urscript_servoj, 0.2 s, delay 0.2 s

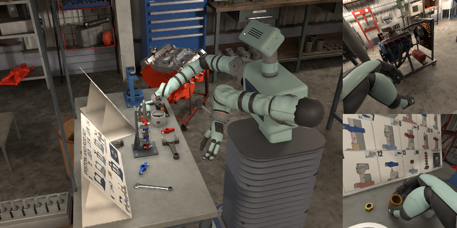R joints 32 77 -46 91 48 -29 103, 567 -421 23, 33 45 -83, 81 -59 0, 18, tips 13 22 104, 20 52 105, 5 53 105. L joints 145 90 -120 131 -144 121 -64, 451 342 336, 47 -1 -88, -1 -100 1, 38, tips 13 -14 105, 20 -65 105, 5 -64 106. Torso joints 217. Base. Camera 753 1228 1074, -18 -83 -53, -97 22 -2
servoj([0.5668, 1.3353, -0.7970, 1.5884, 0.8331, -0.5100, 1.7988]) # right
rq_move(198) # right
set_thumb([0.013, 0.022, 0.104]) # right
set_index([0.020, 0.052, 0.105]) # right
set_middle([0.005, 0.053, 0.105]) # right
servoj([2.5274, 1.5631, -2.0952, 2.2795, -2.5128, 2.1123, -1.1155]) # left
rq_move(135) # left
set_thumb([0.013, -0.014, 0.105]) # left
set_index([0.020, -0.065, 0.105]) # left
set_middle([0.005, -0.064, 0.106]) # left
set_torso([0.217])
set_base([0.000, 0.000, 0.0000])

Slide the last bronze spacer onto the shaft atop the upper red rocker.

servoj([0.6201, 1.4255, -0.7407, 1.7757, 0.9237, -0.7203, 1.9298]) # right
rq_move(246) # right
set_thumb([0.014, 0.033, 0.101]) # right
set_index([0.019, 0.047, 0.103]) # right
set_middle([0.005, 0.047, 0.103]) # right
set_index([0.020, -0.064, 0.105]) # left
set_base([0.000, 0.000, 0.0001])
